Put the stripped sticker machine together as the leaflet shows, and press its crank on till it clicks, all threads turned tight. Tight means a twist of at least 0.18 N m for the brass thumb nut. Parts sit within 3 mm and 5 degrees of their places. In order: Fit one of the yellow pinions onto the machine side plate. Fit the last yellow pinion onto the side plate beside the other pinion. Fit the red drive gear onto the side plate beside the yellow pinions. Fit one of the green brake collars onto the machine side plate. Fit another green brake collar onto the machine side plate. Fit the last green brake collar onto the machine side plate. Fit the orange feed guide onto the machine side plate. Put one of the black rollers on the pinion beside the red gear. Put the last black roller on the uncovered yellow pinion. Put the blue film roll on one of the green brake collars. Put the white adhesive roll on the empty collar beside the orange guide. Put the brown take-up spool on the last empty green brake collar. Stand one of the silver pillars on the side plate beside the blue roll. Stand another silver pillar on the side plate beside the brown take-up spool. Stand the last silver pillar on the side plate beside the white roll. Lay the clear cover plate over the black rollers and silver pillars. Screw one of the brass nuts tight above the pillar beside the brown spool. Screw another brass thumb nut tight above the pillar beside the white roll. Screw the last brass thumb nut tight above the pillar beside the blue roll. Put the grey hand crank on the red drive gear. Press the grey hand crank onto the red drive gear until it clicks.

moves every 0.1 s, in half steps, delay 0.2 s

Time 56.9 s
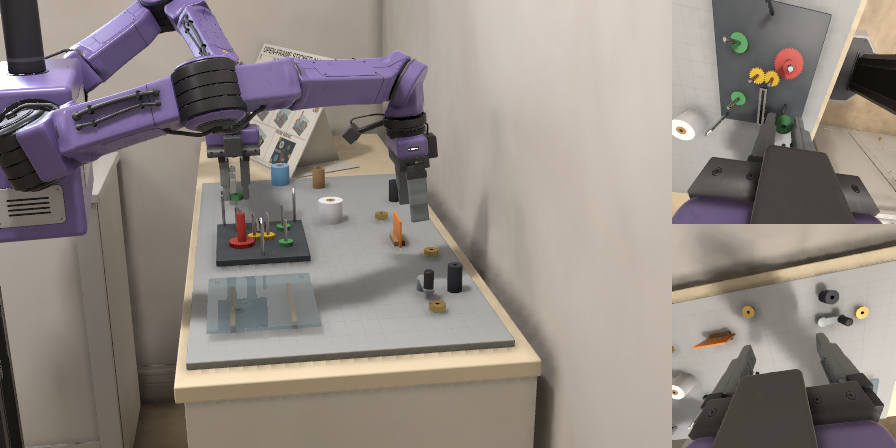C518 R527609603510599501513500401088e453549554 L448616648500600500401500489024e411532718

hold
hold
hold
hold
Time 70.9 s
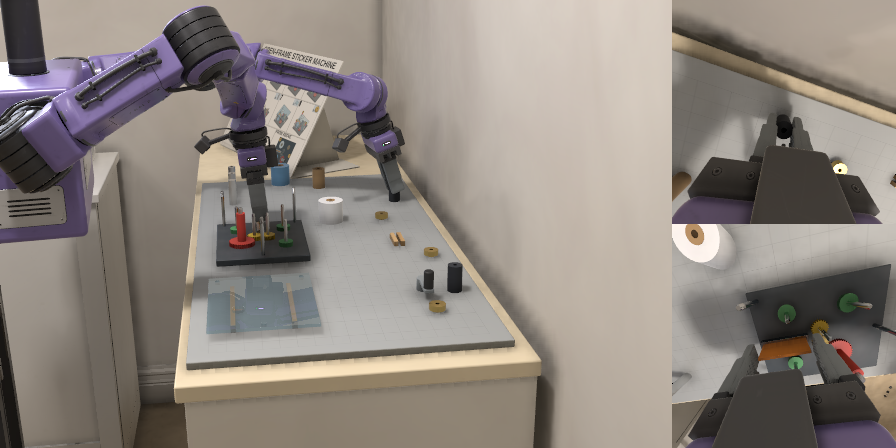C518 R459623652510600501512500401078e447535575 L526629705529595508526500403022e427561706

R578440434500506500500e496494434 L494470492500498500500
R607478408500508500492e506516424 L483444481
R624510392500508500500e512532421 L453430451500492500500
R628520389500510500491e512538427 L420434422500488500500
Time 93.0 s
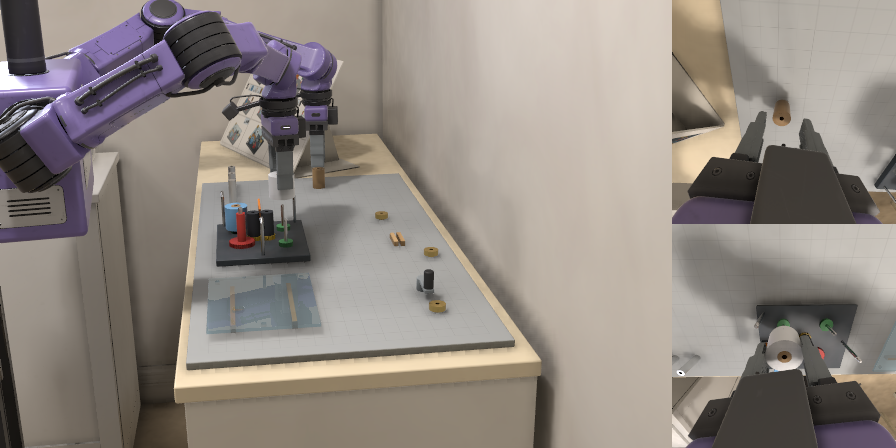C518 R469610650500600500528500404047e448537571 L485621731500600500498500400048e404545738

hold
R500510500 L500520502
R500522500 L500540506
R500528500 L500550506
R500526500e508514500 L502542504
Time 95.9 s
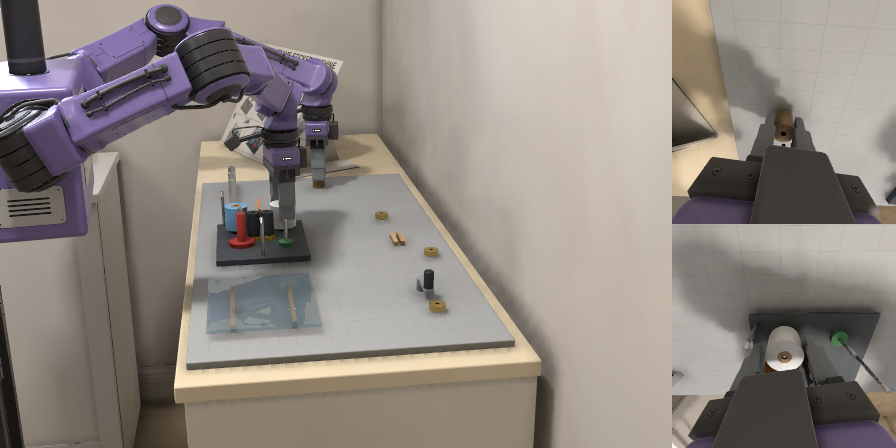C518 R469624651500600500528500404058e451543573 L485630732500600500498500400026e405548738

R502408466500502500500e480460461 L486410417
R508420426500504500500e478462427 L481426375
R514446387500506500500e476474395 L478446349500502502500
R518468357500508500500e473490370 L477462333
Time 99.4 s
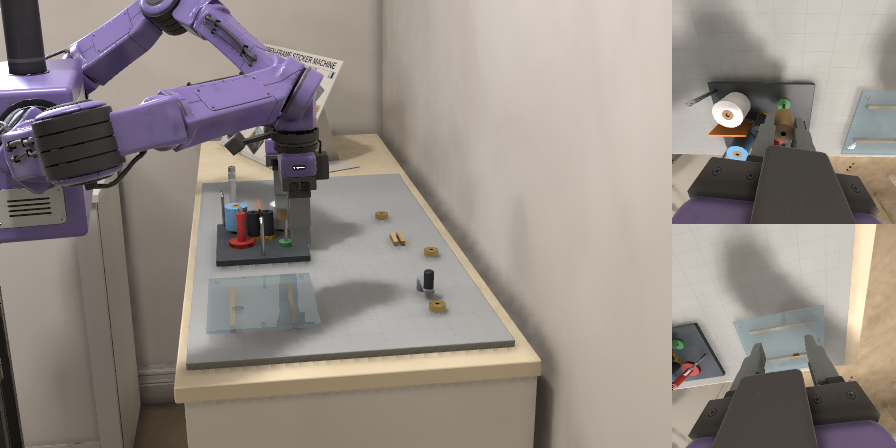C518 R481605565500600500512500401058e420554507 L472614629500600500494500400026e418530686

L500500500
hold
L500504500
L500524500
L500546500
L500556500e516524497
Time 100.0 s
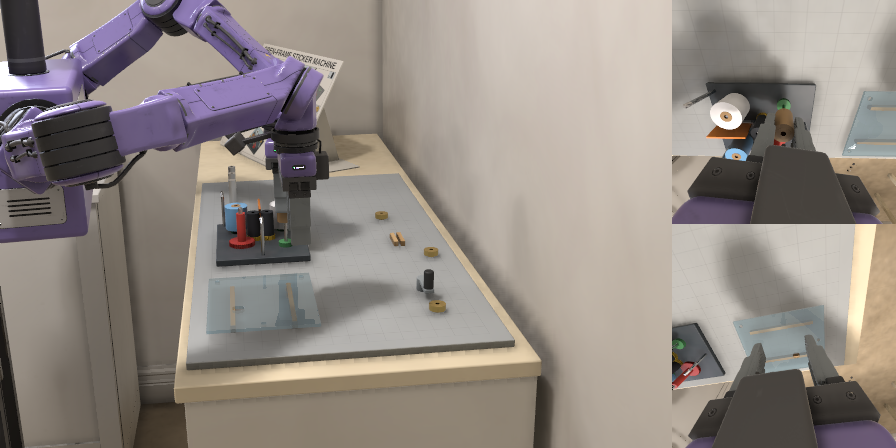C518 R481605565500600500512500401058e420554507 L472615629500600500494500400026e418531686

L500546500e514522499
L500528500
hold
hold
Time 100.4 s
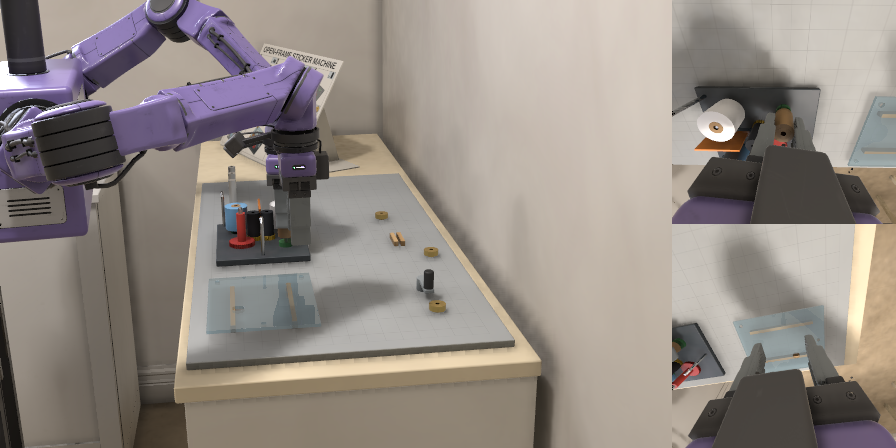C518 R481605565500600500512500401058e420554507 L472623629500600500494500400026e420534686

hold
hold
L500500500500500500512
hold
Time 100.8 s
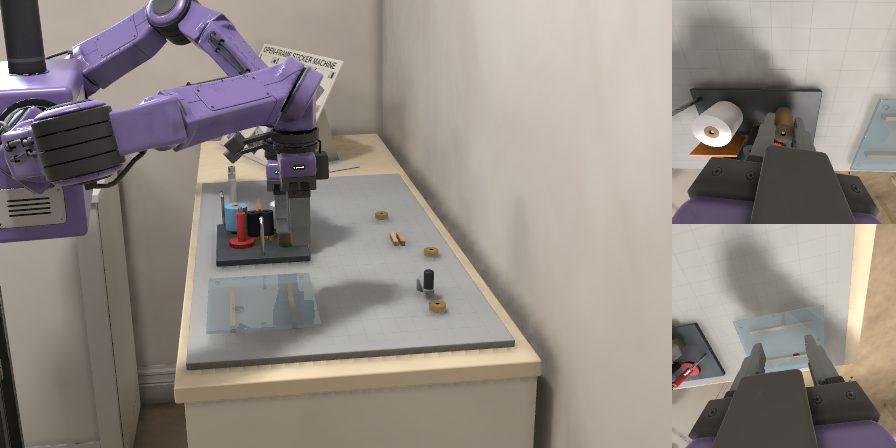C518 R481605565500600500512500401058e420554507 L472624629500600500494500400026e421535686

hold
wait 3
L500470502
L498440504
L491412524500502500500
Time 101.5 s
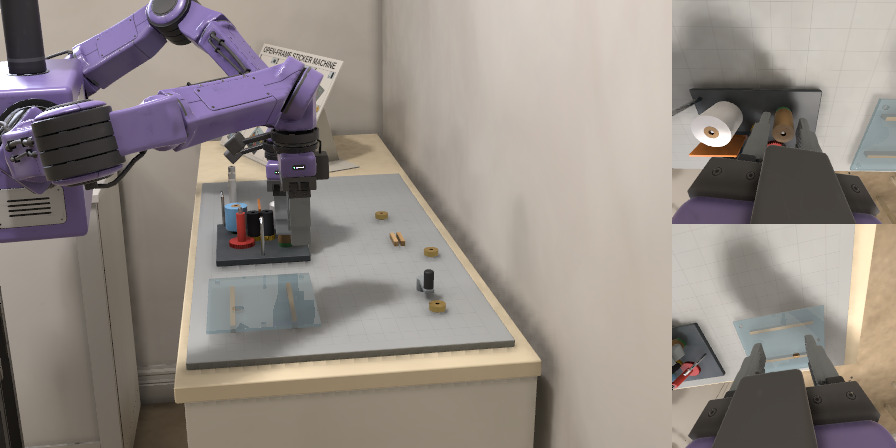C518 R481605565500600500512500401058e420554507 L472625629500600500494500400038e421535685

L477412549500504500500e465450554
L461442592500510500500e459452592
L447480629500514500500e452462620
L438510655500516502500e445474635
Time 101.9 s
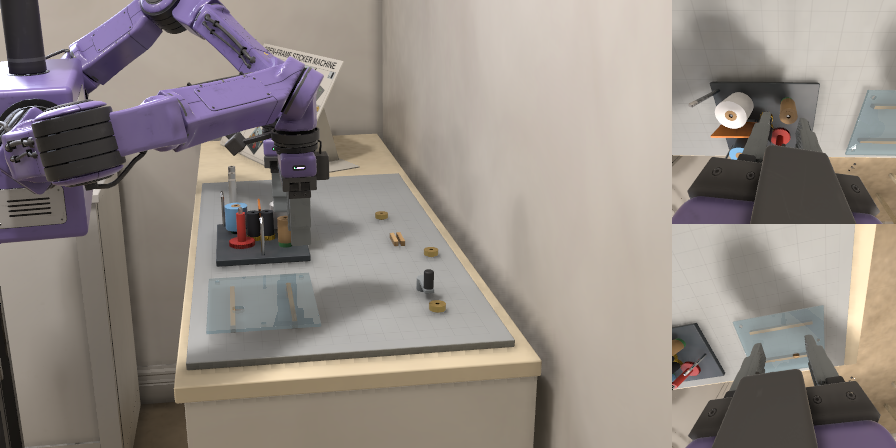C518 R481605564500600500512500401058e420554507 L470613632500600500493500400038e417528689

L433522663500516502497e437488639
L433524663500516502500e429500636
L431526661502518502500e419510632
L431526661502518502500e409522629
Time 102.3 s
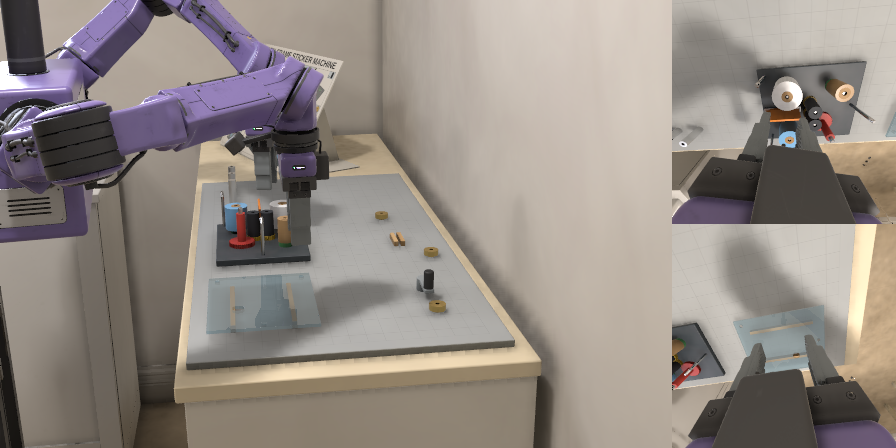C518 R481605565500600500512500401058e420554507 L461611655500600500485500401037e407523711

L431526661502518502500e401532623
L436524655502516502500e396544615
L441524639502514502500e397550599
L454518606502512500500
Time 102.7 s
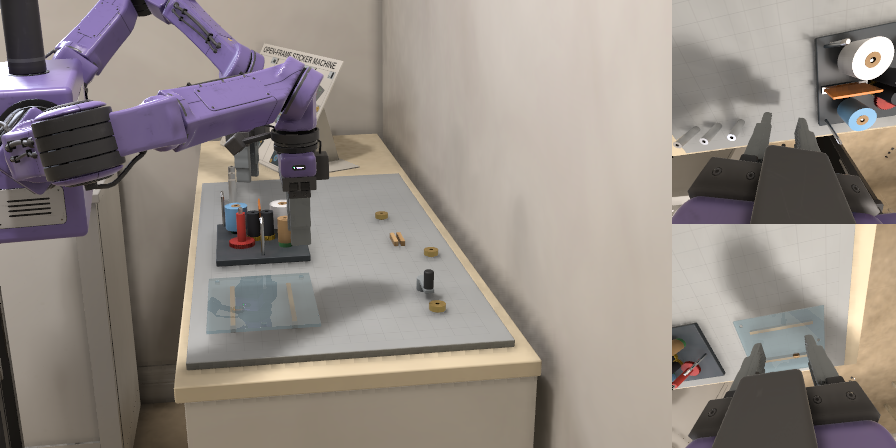C518 R481605565500600500512500401058e420555507 L451615679500600499476500403035e392526734

L470514569
L484506533
L493504514
L498502504502500502500
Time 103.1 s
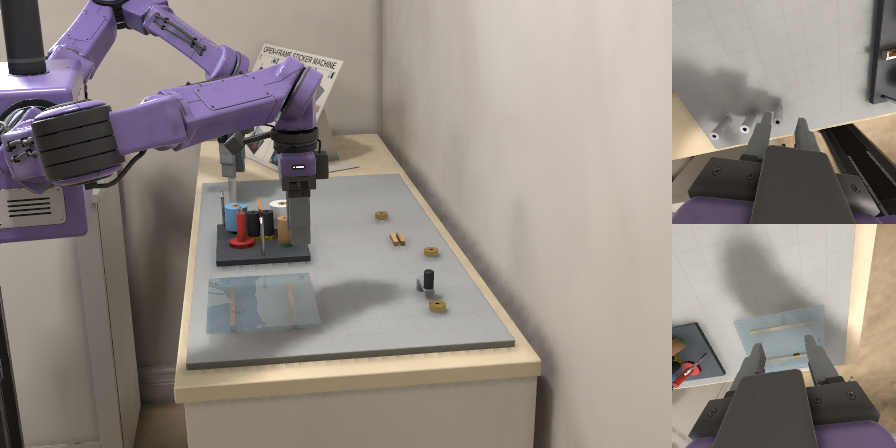C518 R481605565500600500512500401058e420555507 L441618702501600499468499405035e376534748

hold
hold
hold
hold
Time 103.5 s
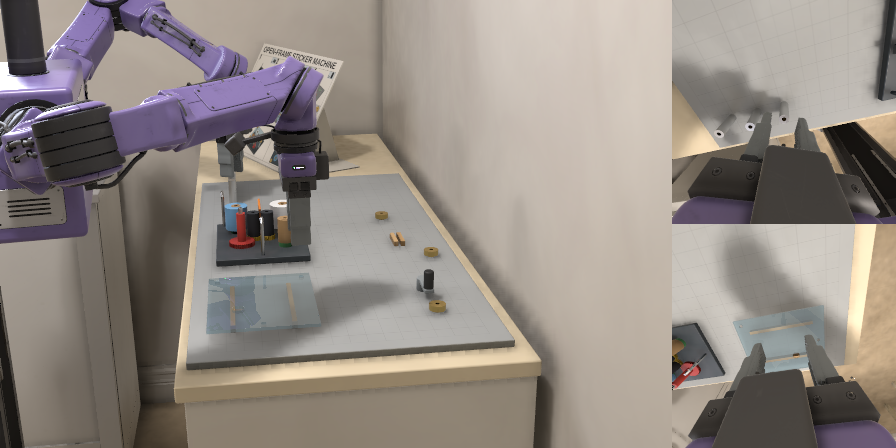C518 R481605565500600500512500401058e420555507 L440619704500600500467500406035e375535748

L500522500
L500542500
L498554500
L498546500
L498530500
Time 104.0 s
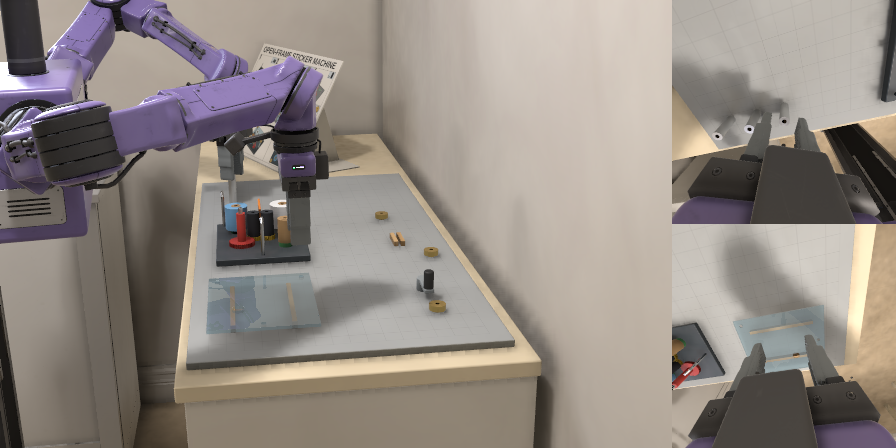C518 R481605565500600500512500401058e420555507 L440622704500600500467500405035e376535748

hold
hold
hold
hold
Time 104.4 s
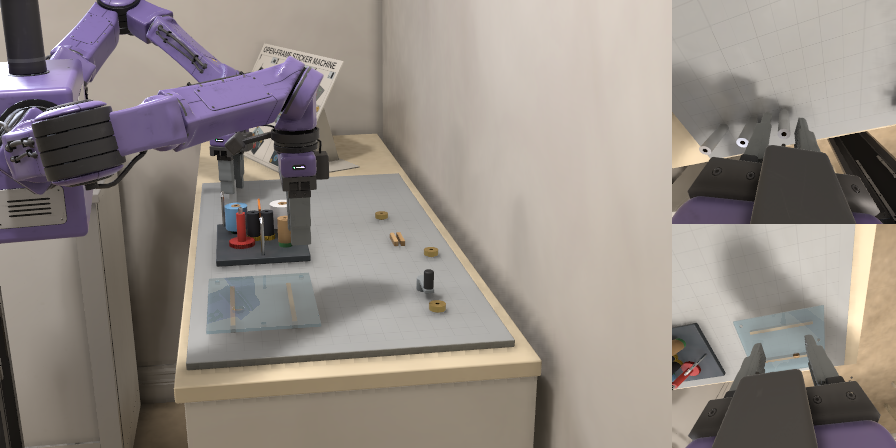C518 R481605565500600500512500401058e420555507 L440628704500600500467500406035e379536748

hold
hold
L500500500500500500473
hold
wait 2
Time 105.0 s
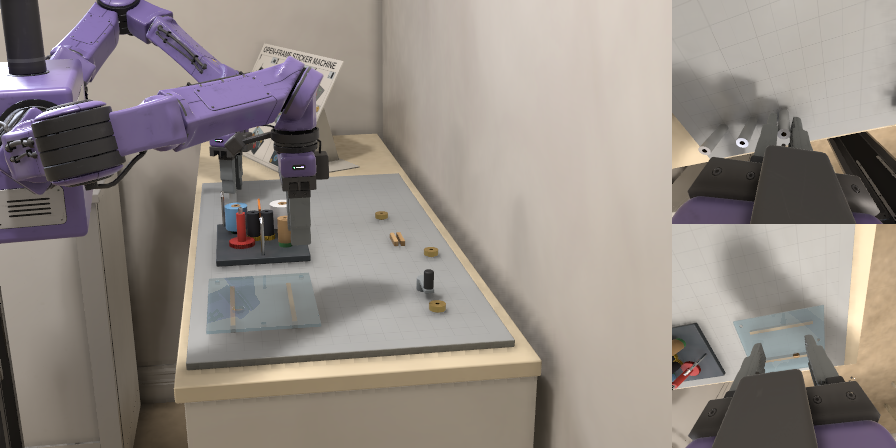C518 R481605565500600500512500401058e420555507 L440628703500600500467500406015e379536748

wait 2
L500474500e490498503
L500446498e480490501
L501414488e474476495
L499402472
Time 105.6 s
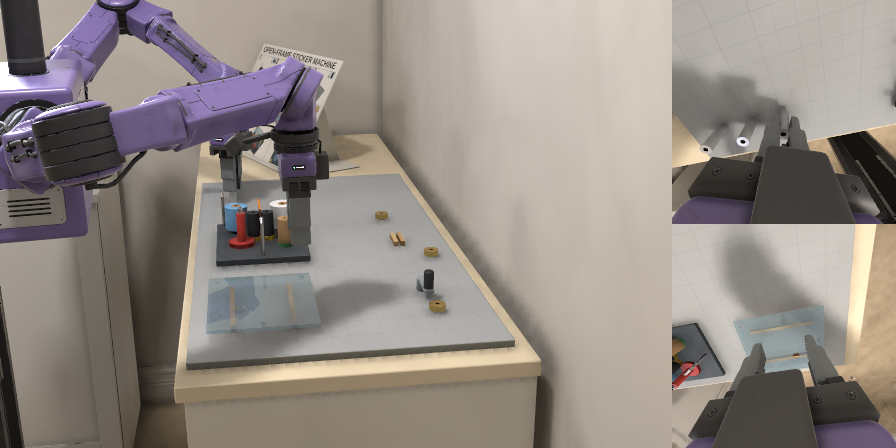C518 R481605565500600500512500401058e420555507 L440626703500600500467500405014e379536748

L499406436500504500500
L499422400500506500500
L501444368500508500500e552438427
L500462352500508500500e567444415
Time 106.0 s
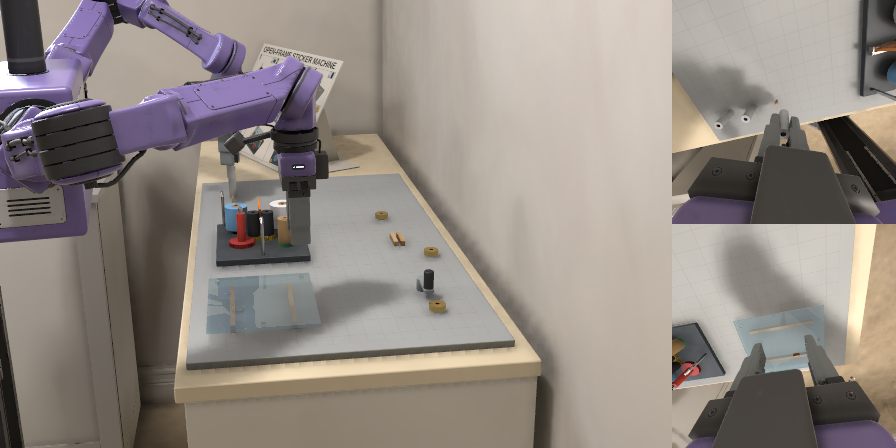C518 R481605565500600500512500401058e420554507 L440610697500600500467500406014e375531746

L500474344498508500500e571452408
L498480348498506500500e567458403
L497490374498506500500e554472417
L499500408
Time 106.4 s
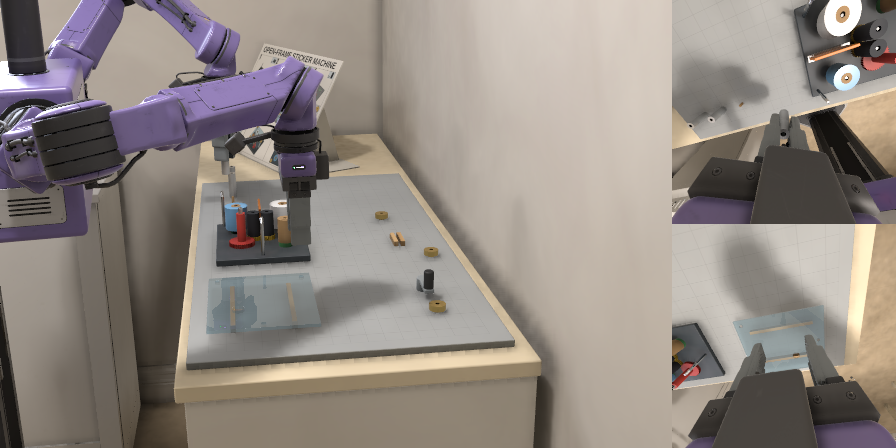C518 R481605565500600500512500401058e420554507 L440603673500600501462501407014e385520732

L499506448
hold
L500502496498500500500
hold
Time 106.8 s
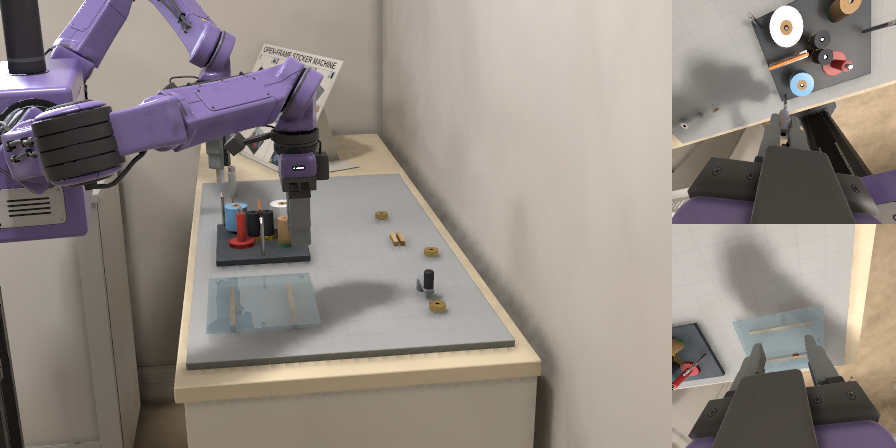C518 R481605565500600500512500401058e420554507 L440603657500600501460501408014e393516719

hold
hold
hold
hold
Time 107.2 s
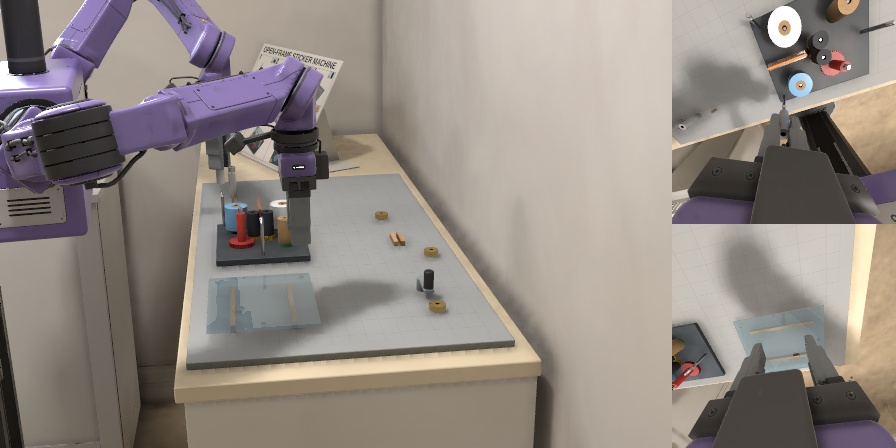C518 R481605565500600500512500401058e420554507 L440603657500600500460500408014e393516719

hold
L500510500
L502522500
L502530502
L502526502
L500516502
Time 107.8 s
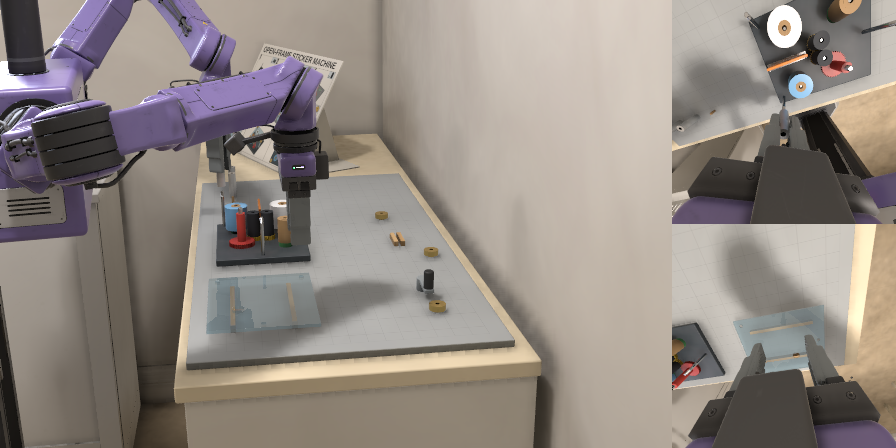C518 R481605565500600500512500401058e420554507 L440605657500600500460500408014e394516719

hold
hold
hold
L502502504494500504500
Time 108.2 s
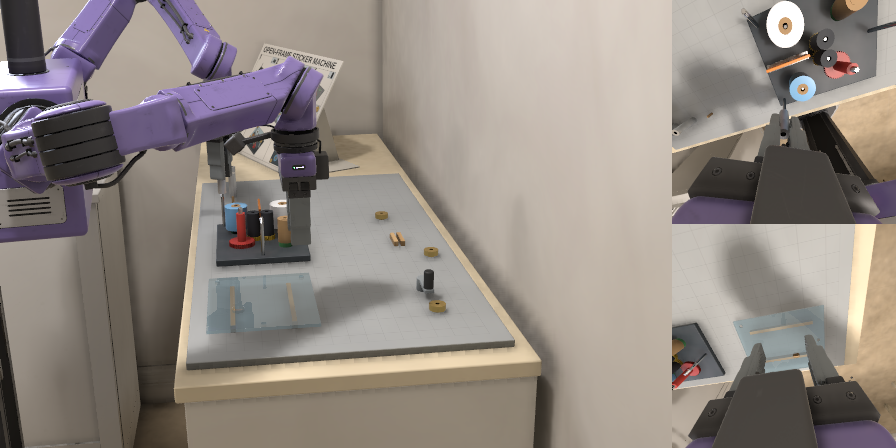C518 R481605565500600500512500401058e420554507 L440608658500600500460500408014e395517719

L504506506490500505500
L504510508
L502510506496500502500
L502510504
L500510504504500498500
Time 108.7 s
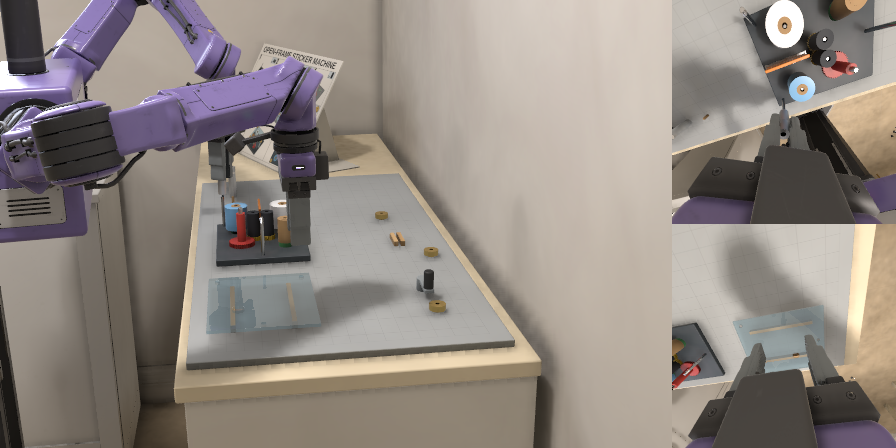C518 R481605565500600500512500401058e420554507 L441609658498600495460495408014e396519722

L500510502508500496500
L498508500512500495500
L498506500
hold
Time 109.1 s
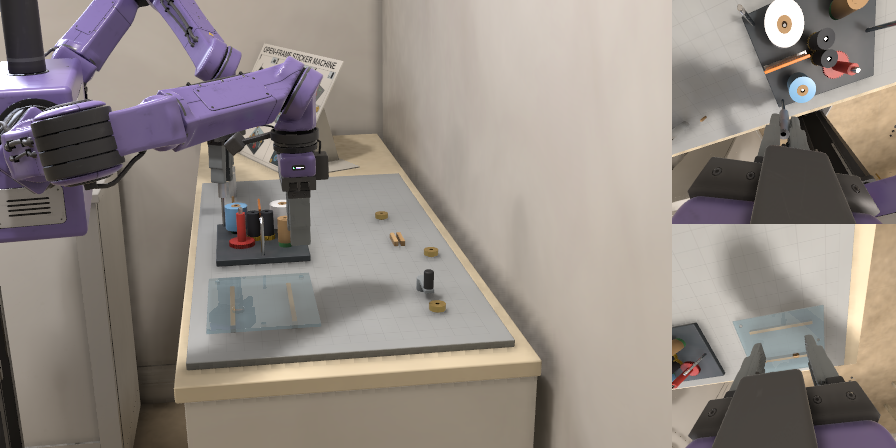C518 R481605565500600500512500401058e420554507 L441610658498600496460495408014e396519721

hold
hold
L500520500
L500542500e522514495
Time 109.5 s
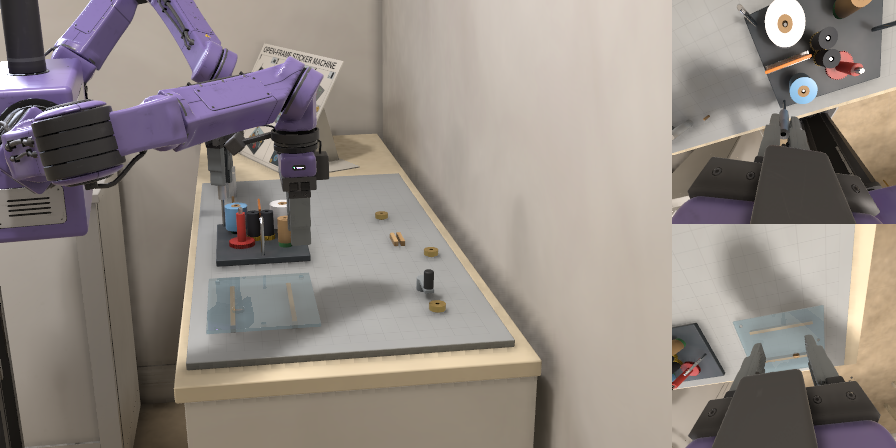C518 R481605565500600500512500401058e420554507 L440611657500600500460500408014e397518718

L500562500e530520492
L500564500e532522492
L500554502
L498540502
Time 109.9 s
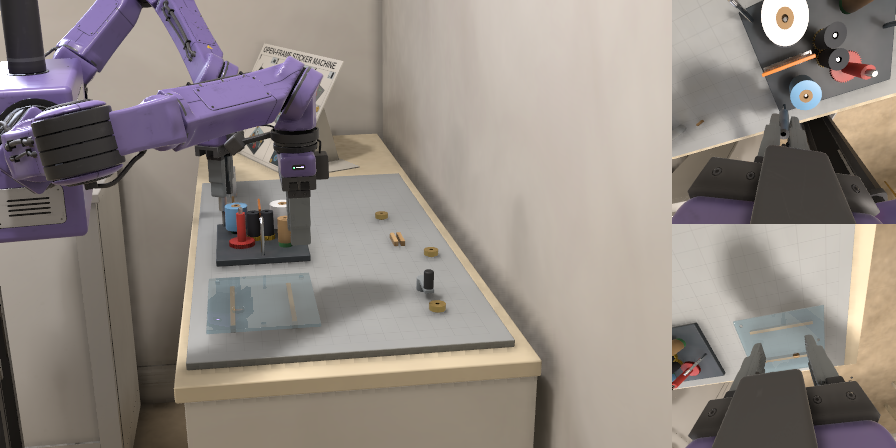C518 R481605565500600500512500401058e420554507 L440618657500600500460500408014e400520718

L500522502
hold
hold
hold
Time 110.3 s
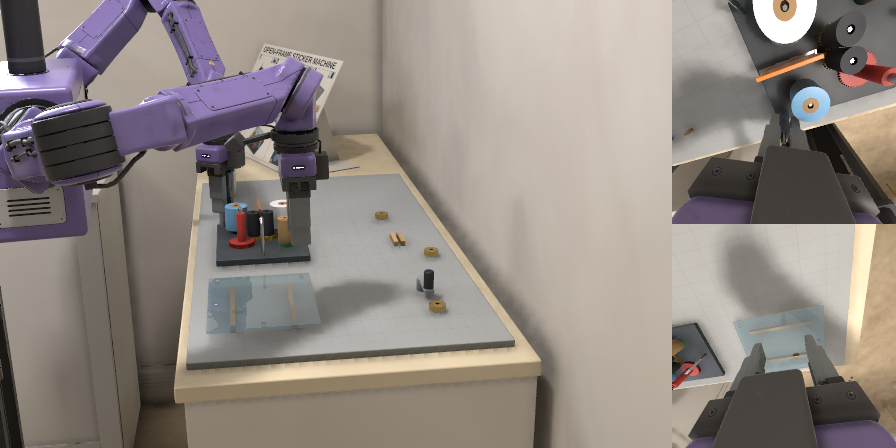C518 R481605565500600500512500401058e420554507 L440624657500600500460500408014e403522716

L500500502500500500511
hold
hold
hold
hold
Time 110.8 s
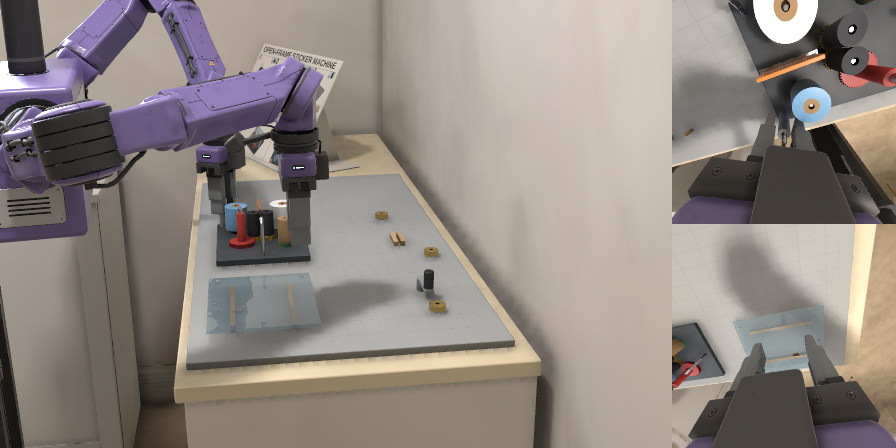C518 R481605565500600500512500401058e420554507 L440624658500600500460500408025e403522716

hold
L500472500
L500442502
L499408510
L499398524e442478537
L497410562500498500500e433492561
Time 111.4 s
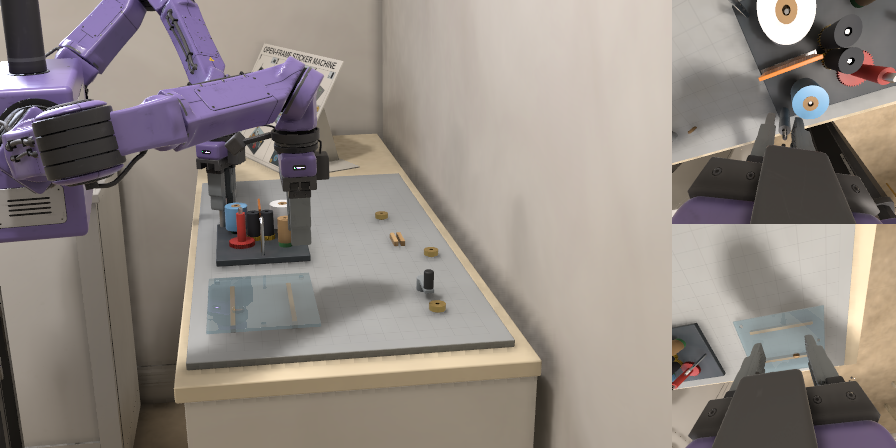C518 R481605565500600500512500401058e420554507 L441621658500600500460500408025e401521717

L499438602500498500506e425510584
L497478640500496502500e423528598
L496510660500496502508e422546602
L495530668502494502500e423562600
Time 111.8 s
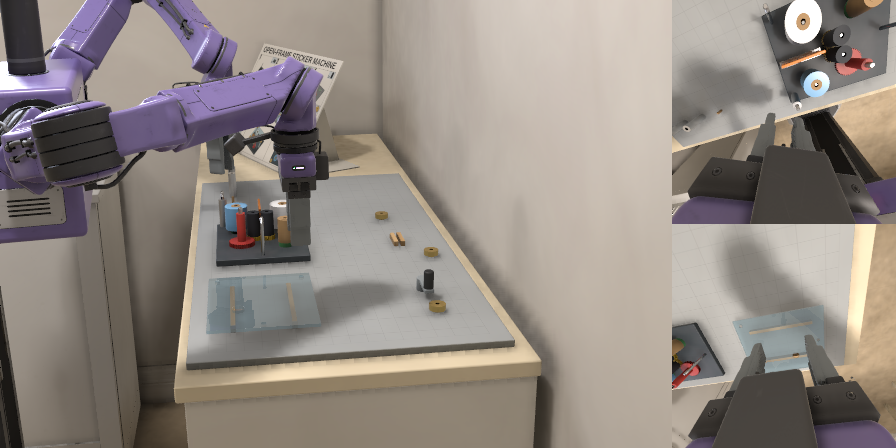C518 R481605564500600500512500401058e420554507 L440605666501600500461500408027e390518726

L495536668e421572594
L495538666502496500500e421578584
L494542658502496500500e426580570
L496552622e449568549
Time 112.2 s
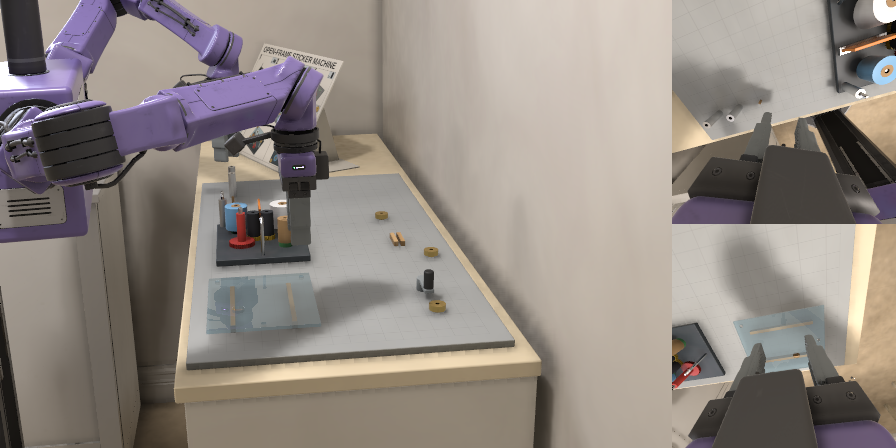C518 R481605565500600500512500401058e420555507 L439608693500600499463499407035e376528743

L496558580e474552531
L498546538
hold
L500508502502498500500
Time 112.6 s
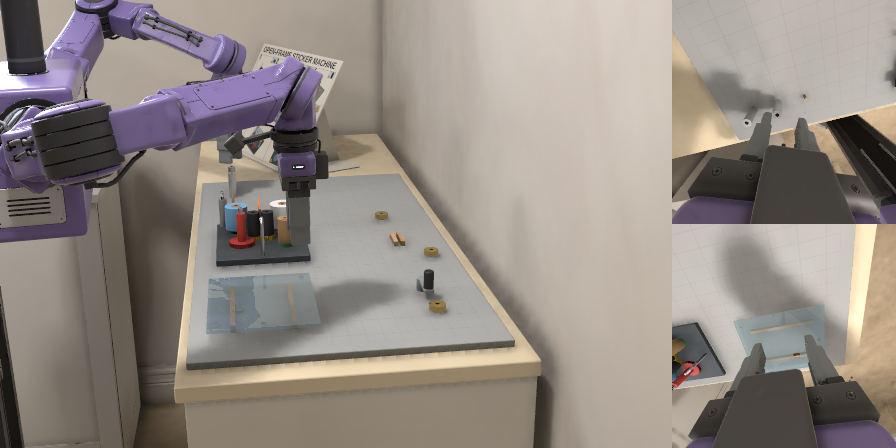C518 R481605565500600500512500401058e420555507 L438616716500600499465499406035e366540753

hold
hold
L500500502
hold
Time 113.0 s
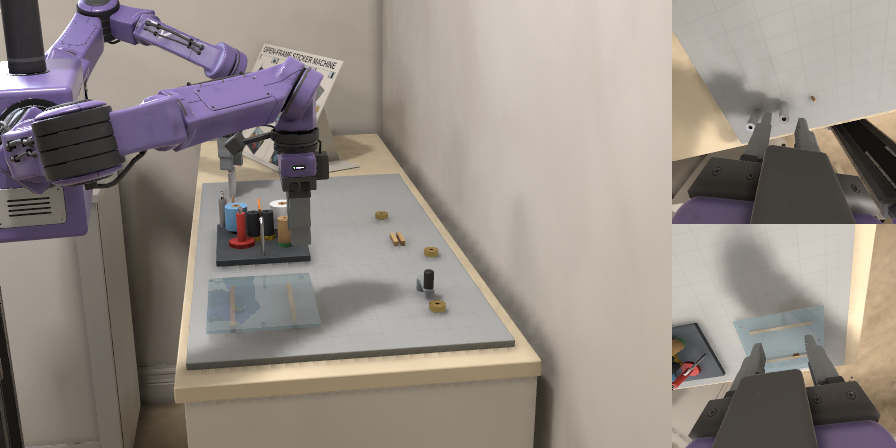C518 R481605565500600500512500401058e420554507 L438619717500600500466500406035e366542754

hold
L500522500
L500542498
L500554498
L500546500
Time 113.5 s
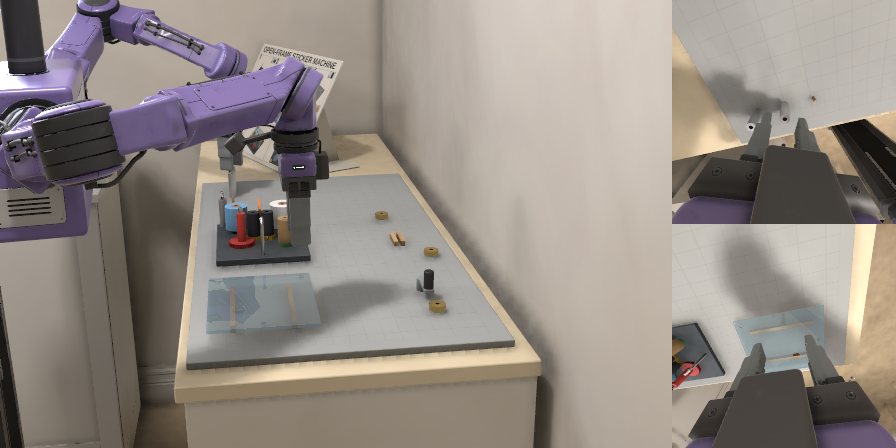C518 R481605565500600500512500401058e420554507 L438619717500600500466500406035e366542754

L500528500
hold
hold
hold
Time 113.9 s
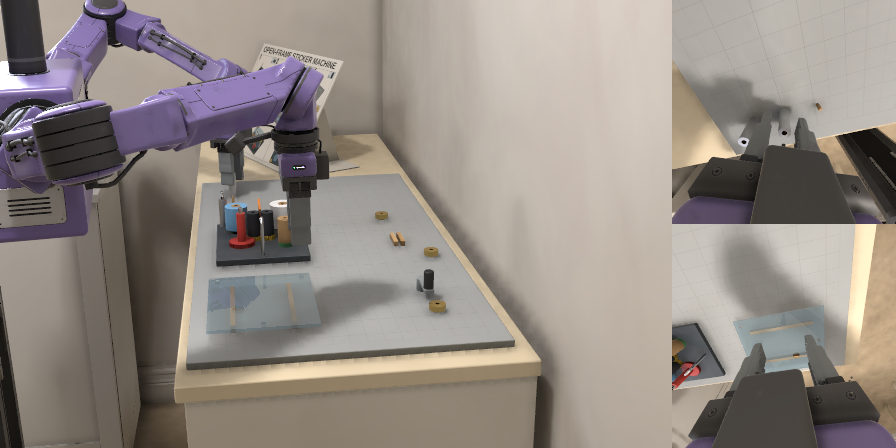C518 R481605565500600500512500401058e420554507 L438627717500600500466500406035e369543754

hold
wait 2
L500500500500500500472
hold
hold
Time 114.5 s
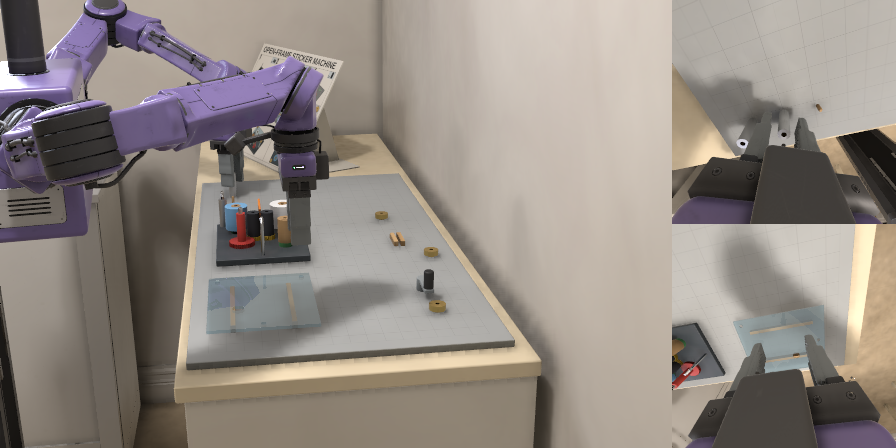C518 R481605565500600500512500401058e420554507 L438628717500600500466500406035e369543754

hold
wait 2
L500472500e492498500
L502444492e488486495
L510424458500502500500e507460480
